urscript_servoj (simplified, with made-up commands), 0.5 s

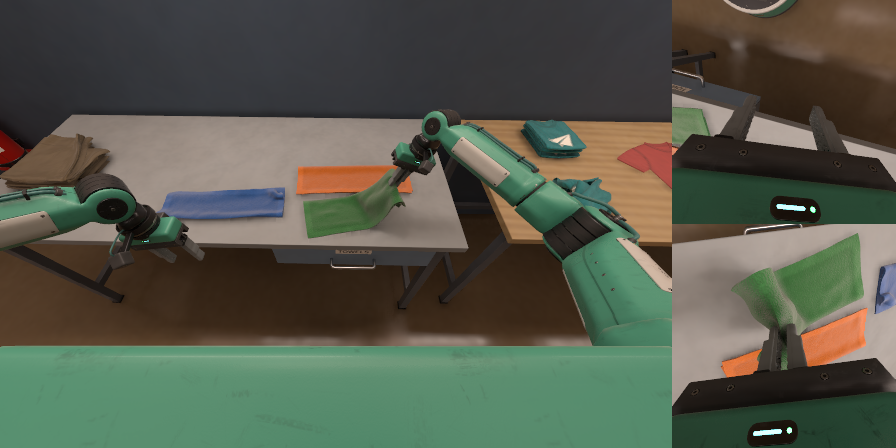R joints 59 34 -58 78 80 -83 35, 682 -179 982, -1 37 -93, -1 93 37, 8. L joints 101 80 -121 125 88 -65 43, 417 364 1001, -1 -18 -98, 0 98 -18, 65. Torso joints 757. Base. Head 0 54. Camera 128 1 1538, 58 0 -81, 0 -100 0
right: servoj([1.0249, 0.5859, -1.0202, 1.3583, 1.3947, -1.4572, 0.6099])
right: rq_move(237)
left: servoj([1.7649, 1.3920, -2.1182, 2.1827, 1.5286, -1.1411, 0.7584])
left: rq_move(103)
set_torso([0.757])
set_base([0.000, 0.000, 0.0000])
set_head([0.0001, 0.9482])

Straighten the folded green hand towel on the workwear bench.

right: servoj([0.9911, 0.6226, -1.0505, 1.3041, 1.3369, -1.4400, 0.5343])
right: rq_move(245)
